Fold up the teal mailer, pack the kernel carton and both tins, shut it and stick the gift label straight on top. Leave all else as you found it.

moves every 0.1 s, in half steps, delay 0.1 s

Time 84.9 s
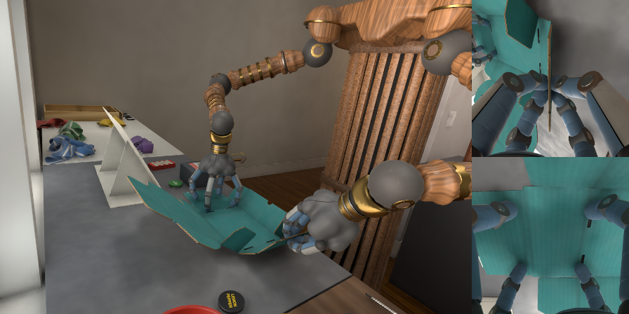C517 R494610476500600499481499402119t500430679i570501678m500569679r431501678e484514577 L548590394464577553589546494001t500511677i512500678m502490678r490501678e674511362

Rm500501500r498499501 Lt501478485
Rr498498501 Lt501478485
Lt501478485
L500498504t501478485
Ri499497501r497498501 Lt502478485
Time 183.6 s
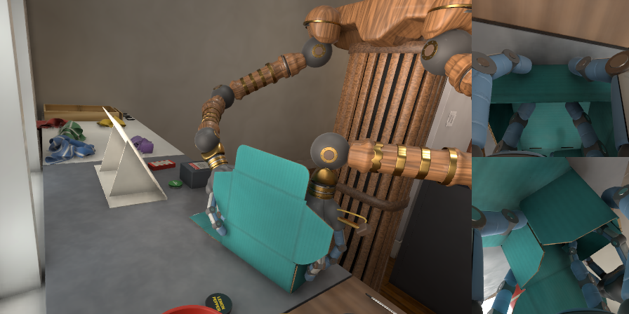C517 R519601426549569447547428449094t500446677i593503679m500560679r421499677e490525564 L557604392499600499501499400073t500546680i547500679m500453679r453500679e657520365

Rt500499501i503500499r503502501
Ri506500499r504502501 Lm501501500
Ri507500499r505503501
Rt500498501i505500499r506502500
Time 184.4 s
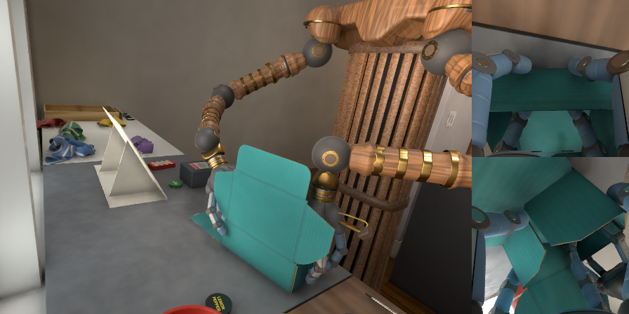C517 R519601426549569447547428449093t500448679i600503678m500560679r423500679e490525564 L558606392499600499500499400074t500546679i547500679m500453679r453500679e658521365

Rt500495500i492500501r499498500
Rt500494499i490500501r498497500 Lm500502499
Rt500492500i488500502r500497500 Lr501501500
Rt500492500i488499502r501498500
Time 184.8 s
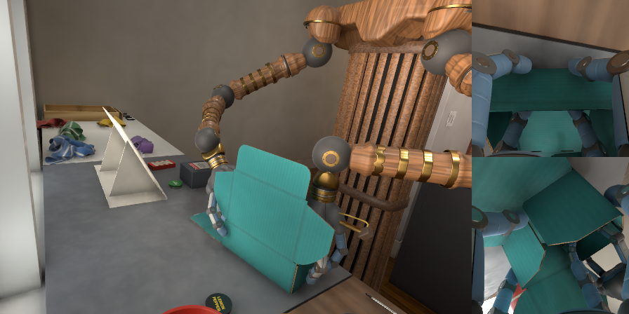C517 R519601426549569447547428449094t500447678i595503678m500560679r421498679e490525564 L558606391499600499500499400074t500546679i547500679m500453679r453499679e658521365

Rt500492502r503500500
Rt500492503i493499502r504502500
Lm501502500
Rt500500502i505500499r502502500 Lt500498500i497500500m501503500r501501500
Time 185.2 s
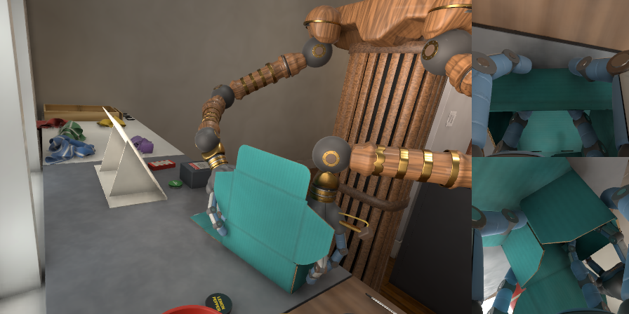C517 R519601426549569447547428449095t500446678i592502679m500560679r421498679e490525564 L558606391499600498500498400074t500546679i547500679m500453679r452500679e658521365

Ri507500498r503503500 L502498498t500496500i495500500m501505500
Rt500500502i509500497r504503500 L506500494500502500500t500496500i495500500m501500500
Rt500498501i507500497r505502500 L508500494t500496500i495500500
Rt500494501i501500499r506501500 L508500496t500496501i495500500m500499500
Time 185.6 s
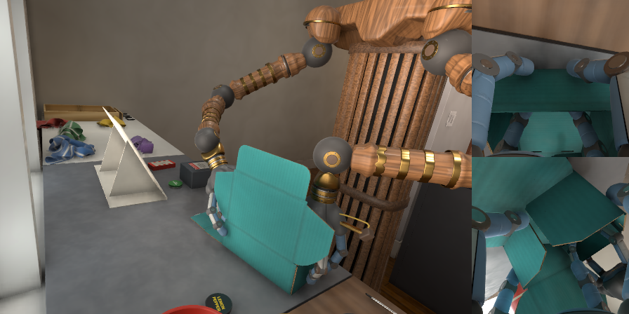C517 R519602426549569448547428449092t500449679i599503678m500560679r422501679e490525564 L558606391499600499500499400069t500543679i543500679m500454679r453500679e659521365

Rt500491500i496500501r506498500 L506498498t500496501i495500500
L504498498t500495500i495500500
Rt500497500i495500502r499498500 L504498498t500494500i494500500
Rt500496501i491500503r498498500 L504500498t500494500i494500500
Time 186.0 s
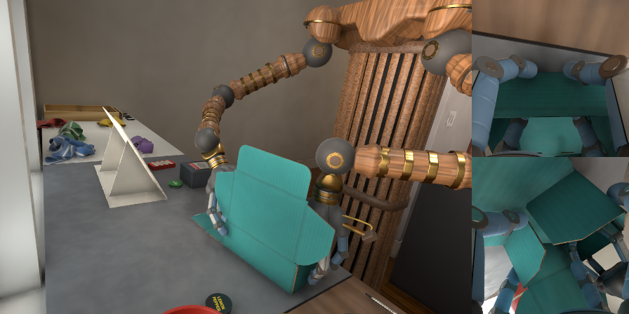C517 R519601426549569448547428449094t500447678i600502677m500560679r423500679e490525564 L559606390499600499499499400065t500537679i537500679m499452680r452500679e660520365

Ri488500504 Lt500494500i494500500
Rt500495501i487500503r499498499 L504500500t500494500i494500500r501500500
Rt500494502i485499503r500498499 Lt500494500i494500500
Rt500493502i488499501r502499499 Lt500494500i494500500
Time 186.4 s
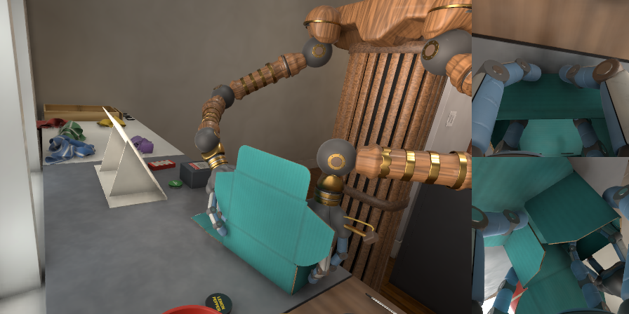C517 R519601426550569448547428449094t500447678i594503680m500560679r421498679e490525564 L560606389499600499500499400057t500529679i530500679m499452680r452500679e660520365

Rt500492502i492498500r504501500 Lt500494499i494500499
L500500502t500494499i494500499
Rt500499500i503500499r502502501 Lt500494500i494500500
Rt500498500i506500499r502503501 Lt500501500
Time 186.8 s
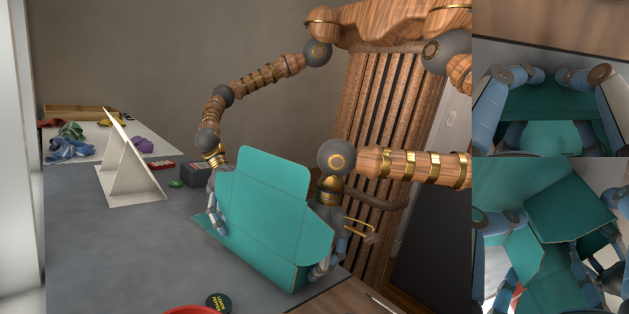C517 R519601426549569448547428449094t500447679i592503679m500560679r421498678e490525564 L560607389499600499500499400051t500523679i524500679m499452679r452500679e661520365

Rt500497500i508500498r503504502 L500500502t500496498i495500498m501508498r508501498
Rt500496501i505499499r504503502 Lt500486491i481500488m501524491r524501491
Rt500494501i500499500r505502501 Lt500476485i468499477m501537483r536501483
Rt500493502i497500501r505499500 L500500504t500475483i466499474m501535482r535501482
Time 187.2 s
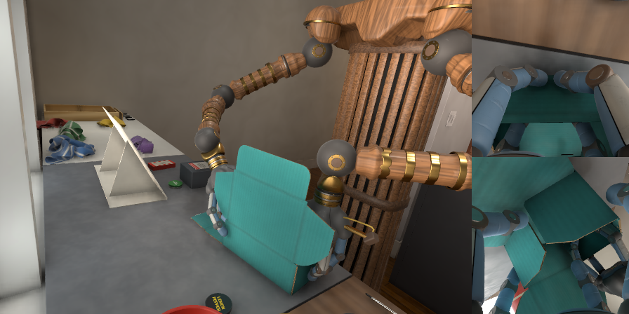C517 R519602426549569447547428449093t500447678i599502678m500560679r423502680e490525564 L560607389499600499500499400036t500518677i517501676m498462676r463499676e661520365

Rt500492502i496500501r503497498 L500500504t500479487i472498480m503525488r524503488
Rt500498501r498497498 Lm505515493r514505494
Rt500498501r496497497 Li475500483m506512495r512505495
Ri498501500r496497497 Li475501482r511506495
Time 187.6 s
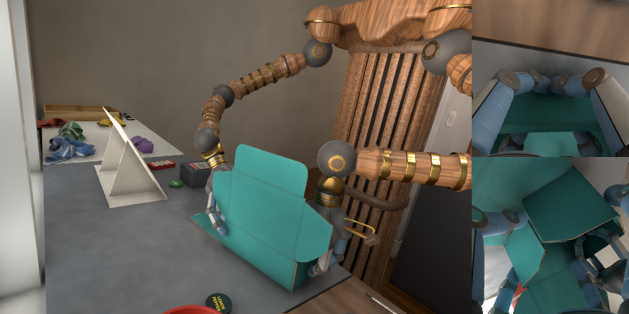C517 R519601426549570447547428449094t500447678i597502678m500560679r423499679e490525564 L560607388499600499500499400014t500510673i510500672m497476671r476497671e661520365

Rt500497502i497501501r497499499 Lt500483488i475501481m507512494r511507494
Rt500495502r498501501
Rt500494502r502504503
L498500506t501482487i474502480m508511494r511508494
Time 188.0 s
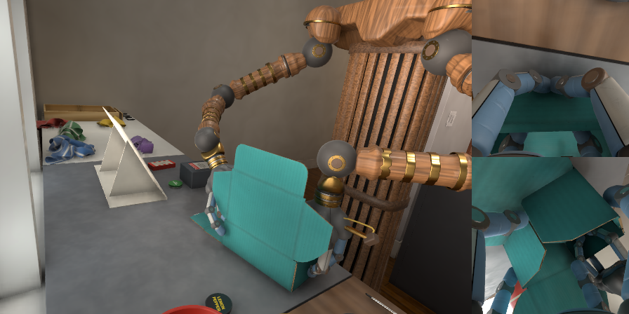C517 R519601426549570448547428449093t500448679i596503679m500560679r419497677e490525564 L560607389499600498500498400014t500510673i510500672m497477672r477498671e661520365

L498504506
L498504506t501482487m509510495r510509495
L498504506
L500506506t501481486i473503479m509509495r509509495
